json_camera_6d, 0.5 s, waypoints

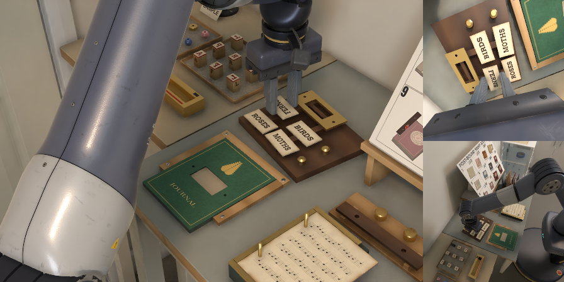R 116 -64 1050, 4 76 65, -89 33 -32, 29. Camera 686, -4 -76 -65
{"arm": {"position": [0.116, -0.064, 1.050], "rotation": [0.457, 0.563, -0.688, -0.888, 0.326, -0.324], "gripper": 0.029}}

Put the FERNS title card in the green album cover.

{"arm": {"position": [0.088, -0.075, 0.999], "rotation": [-0.284, 0.638, -0.716, -0.958, -0.157, 0.241], "gripper": 0.025}}
